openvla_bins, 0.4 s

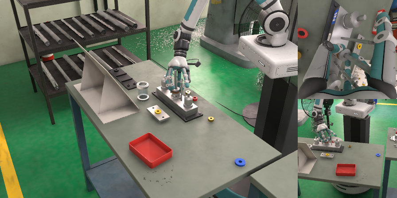R 129 -53 1499, -14 99 -10, -99 -14 -8, 29, tips 0 -24 146, 99 -32 140, 10 14 143, -14 22 147, -100 -32 140. Base. Camera 857, -3 -84 -54

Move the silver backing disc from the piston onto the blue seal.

127 97 108 128 128 128 26 128 126 129 124 130 131 129 130 129 126 129 129 128 128 128 128 128 128
